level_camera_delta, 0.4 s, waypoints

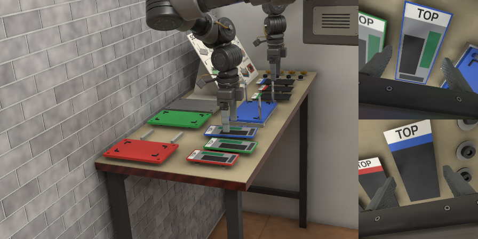R 362 525 1872, 0 100 0, 39 0 92, 86. L 115 522 1353, 0 100 0, 33 0 94, 90. Base. Camera 569, -3 35 94, 100 9 0

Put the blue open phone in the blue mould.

R498520500500499500500 L501521499500500500500 B500500500
